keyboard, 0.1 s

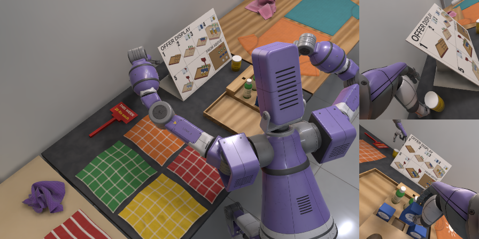R 396 1071 1169, 0 100 0, -75 0 66, 22, tips 14 28 124, 24 64 125, 6 64 125, -10 43 56. L -186 1107 1214, 0 100 0, -3 0 -100, 70, tips 15 -4 124, 24 -90 125, 6 -89 126, -10 -40 66. Base. Camera 1256, -2 77 64, 100 3 0

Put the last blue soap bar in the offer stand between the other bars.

R> f5 x15
